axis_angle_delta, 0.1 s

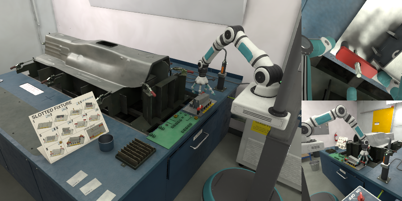R 579 -268 69, -3 1 -100, 29 96 0, 88, tips 0 -52 147, 112 -36 130, 31 43 147, -30 42 146, -112 -37 129. Base. Camera -166 1357 996, 54 -68 -50, -78 -62 0

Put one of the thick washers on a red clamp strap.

position: 0.0 0.0 0.5; gripper: 8.8; thumb: 0.0 0.0 0.0; index: 0.1 0.0 -0.1; middle: 0.0 0.0 0.0; ring: 0.0 0.0 0.0; little: -0.1 0.0 0.0
base: 0.0 0.0 0.0
